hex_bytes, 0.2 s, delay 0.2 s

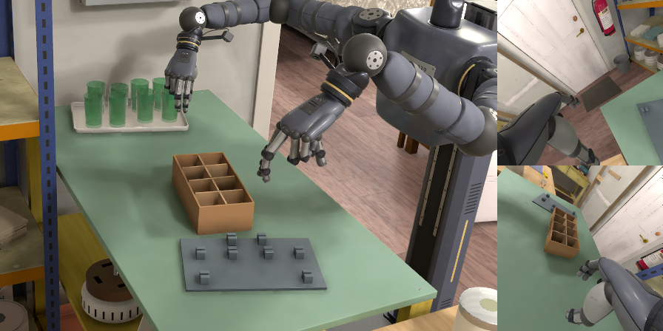R -93 832 1924, 0 100 -4, -15 -4 -99, 63, tips 15 8 124, 24 85 125, 6 86 125, -10 40 66, -21 39 60. L 134 617 1189, 0 100 0, 86 0 51, 96, tips 15 12 123, 23 -106 124, 6 -106 125, -10 -40 67, -22 -39 60. Base. Camera 1771, 4 46 89, 100 -9 0

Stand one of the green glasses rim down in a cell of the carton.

6B65EE7DC80E7FE8F6570800800800800800800800800800800800800800800800800800800800800800000800800800800800800800800800800800800800800800800800800
